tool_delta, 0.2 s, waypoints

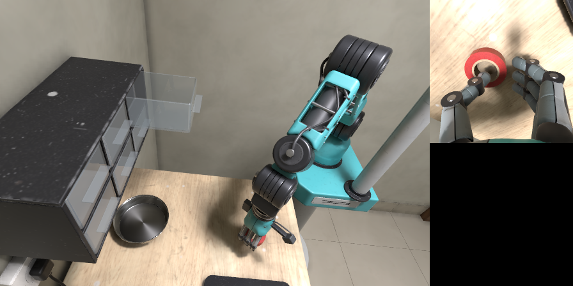R 171 635 316, 1 100 0, -65 0 -76, 27, tips 0 -22 122, 19 20 123, 0 20 123, -19 20 123. Camera 679, 7 68 73, 100 -10 0

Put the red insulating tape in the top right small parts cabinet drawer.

R498501524500500499499t500500500i500500500m500500501r500500501
